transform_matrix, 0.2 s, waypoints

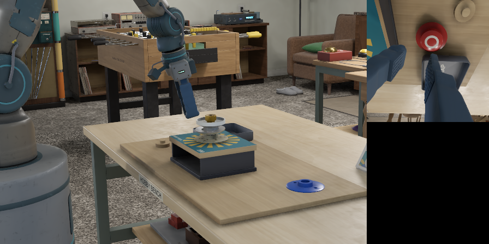R 545 158 124, 24 1 -97, 22 97 7, 35. Camera -70 -1352 460, 36 91 -22, 93 -37 -4
matrix: -0.945 0.218 0.243 0.545 0.228 0.974 0.013 0.158 -0.234 0.068 -0.970 0.124; gripper: 0.035

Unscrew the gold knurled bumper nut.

matrix: -0.776 0.608 0.167 0.545 0.605 0.793 -0.076 0.121 -0.179 0.042 -0.983 0.142
